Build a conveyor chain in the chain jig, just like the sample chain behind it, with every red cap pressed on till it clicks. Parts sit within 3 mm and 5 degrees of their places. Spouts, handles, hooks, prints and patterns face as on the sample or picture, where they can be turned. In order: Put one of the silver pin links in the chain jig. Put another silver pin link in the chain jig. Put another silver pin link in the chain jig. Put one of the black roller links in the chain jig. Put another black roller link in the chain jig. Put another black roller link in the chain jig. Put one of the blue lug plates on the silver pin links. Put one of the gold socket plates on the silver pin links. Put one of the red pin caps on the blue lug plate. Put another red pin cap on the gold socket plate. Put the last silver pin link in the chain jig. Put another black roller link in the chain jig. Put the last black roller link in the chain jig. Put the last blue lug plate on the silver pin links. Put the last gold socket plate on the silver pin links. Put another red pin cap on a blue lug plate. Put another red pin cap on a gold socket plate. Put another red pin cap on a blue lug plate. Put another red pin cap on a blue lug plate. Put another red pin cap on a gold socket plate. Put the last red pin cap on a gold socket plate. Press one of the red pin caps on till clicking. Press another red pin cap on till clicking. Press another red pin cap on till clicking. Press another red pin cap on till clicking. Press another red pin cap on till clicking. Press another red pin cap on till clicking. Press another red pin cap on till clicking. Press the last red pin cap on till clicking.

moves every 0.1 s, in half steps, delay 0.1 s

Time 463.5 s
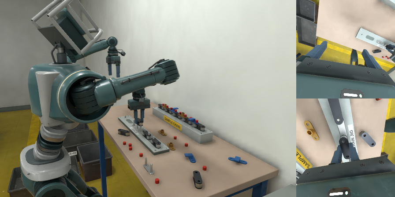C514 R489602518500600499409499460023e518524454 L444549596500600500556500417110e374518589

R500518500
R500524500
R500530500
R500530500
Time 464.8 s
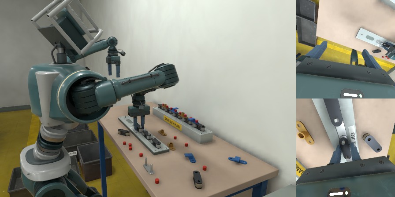C514 R489610518500600500409500460037e518528456 L444549596500600500556500417110e374518589

R500500500
hold
R502486500
R502464498
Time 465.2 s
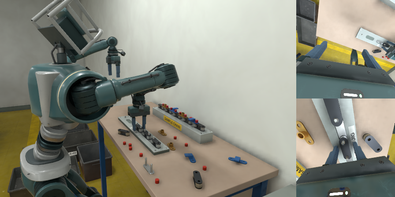C514 R489610518500600500409500460046e518528455 L444549596500600500556500417110e374518589

R521450484500498500500
R551456462500492500500
R578468443500488500500
R587482436500486500500
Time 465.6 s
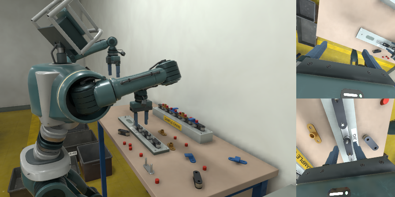C514 R496601513500600500410500456046e522523444 L444549596500600500556500417110e374518589

R591492434500486500500
R591498434498486498500e515500418
R589498434498488498500e510500423
R589498436500488500500e506504425
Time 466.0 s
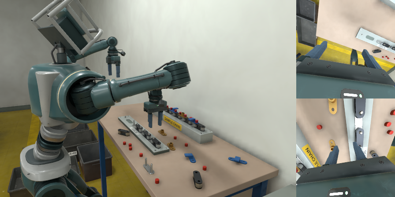C514 R515599499500600500415500447046e526524427 L444549596500600500556500417110e374518589

R591500434500486500500
R591502434500486498500
R589502434498486498500
R589500434498486500500
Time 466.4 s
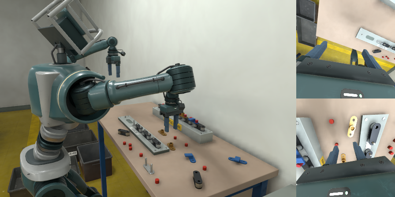C514 R533599485500600500420500439046e526526412 L444549596500600500556500417110e374519589

R589500434500486500500
R589500434500486498500e495508460
R589500434500486498500e493502466
R589498434500486498500
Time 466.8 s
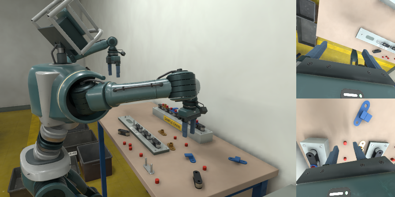C514 R552599471500600500427500432046e525528403 L444549596500600500556500417110e374518589

R589500434500486500500
R589502434498486500500
R589504434498486500500
R587506435500486498500
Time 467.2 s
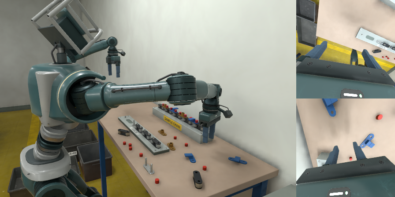C514 R571599457499600500434499425046e525531401 L444549596500600500556500417110e374518589

R583510437500486498500
R576514443500486500500
R559520457500488500500
R538524473500492498500
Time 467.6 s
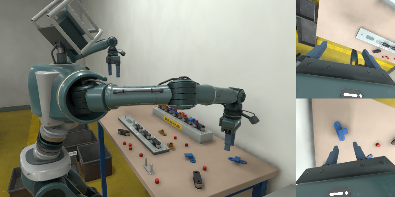C514 R586601446499600500441500419046e526534404 L444549596500600500556500417110e374518589

R521524486
R508516495
R500508500
hold
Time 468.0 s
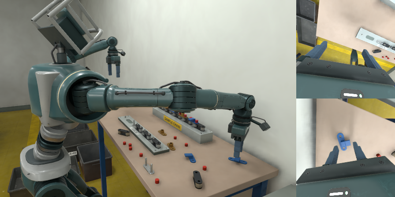C514 R591606442500600500444500417046e527538407 L444549596500600500556500417110e374518589

R500502500
hold
hold
hold
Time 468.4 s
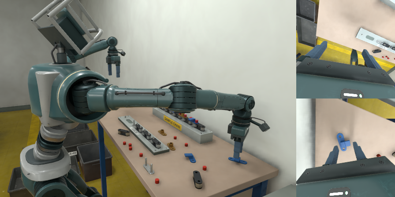C514 R591606442500600500444500417046e527538407 L444549596500600500556500417110e374518589

R500510500500498500500
R502524500
R502532500
R500530500
R500522500
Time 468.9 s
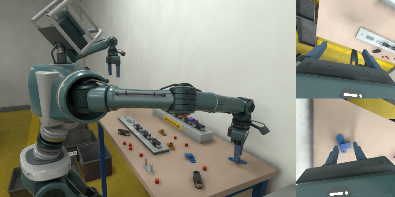C514 R591611442500600500445500417046e527541408 L444549596500600500556500417110e374518589

R500516500
hold
hold
hold
